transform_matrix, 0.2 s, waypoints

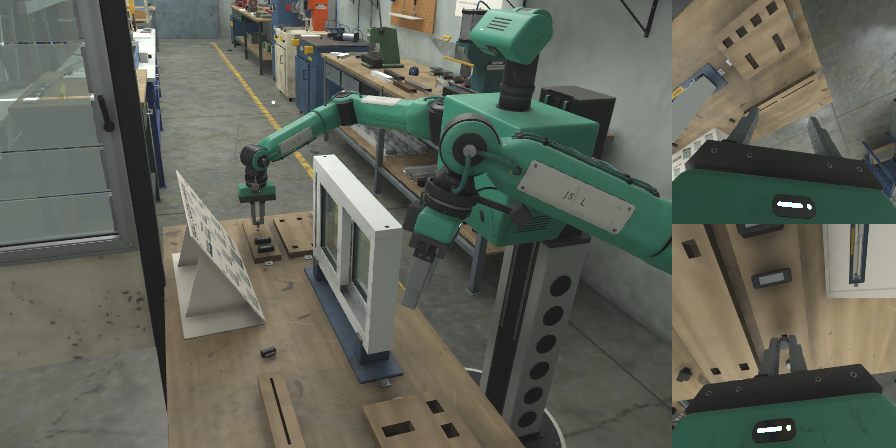R 587 -473 859, 1 0 -100, 100 0 1, 14. L 505 469 1185, 24 0 -97, 63 76 16, 72. Base. Camera 800 1012 1577, -27 -86 -44, -96 29 2
right matrix: 0.003 1.000 0.008 0.587 1.000 -0.003 -0.002 -0.473 -0.002 0.008 -1.000 0.859; gripper: 0.014
left matrix: -0.739 0.630 0.238 0.505 0.649 0.761 0.001 0.469 -0.181 0.156 -0.971 1.185; gripper: 0.072
base: 0.000 0.000 0.000

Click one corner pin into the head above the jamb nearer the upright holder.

right matrix: -0.001 1.000 -0.001 0.584 1.000 0.001 0.000 -0.443 0.000 -0.001 -1.000 0.886; gripper: 0.008
left matrix: -0.737 0.632 0.240 0.505 0.651 0.759 0.003 0.470 -0.180 0.158 -0.971 1.185
